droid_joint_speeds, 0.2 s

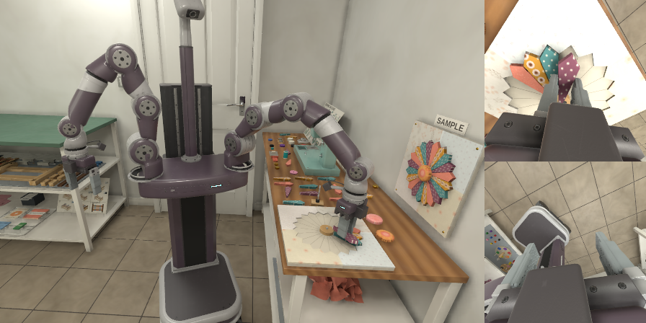R joints 81 -10 19 138 1 33 -48, 94 -393 128, 0 0 -100, -56 -83 0, 94. L joints 31 38 20 72 0 50 -14, 472 432 58, -1 -1 -100, 29 -96 0, 24. Torso joints 608. Base. Camera 1017 -108 576, -88 29 -38, 30 95 3

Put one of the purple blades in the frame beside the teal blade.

[0.00, 0.00, 0.00, 0.00, 0.00, 0.00, 0.00, 0.00, 0.00, 0.22, -0.07, -0.23, -0.02, 0.07, 0.02, 0.80, 0.000, 0.000, 0.000, 0.00]
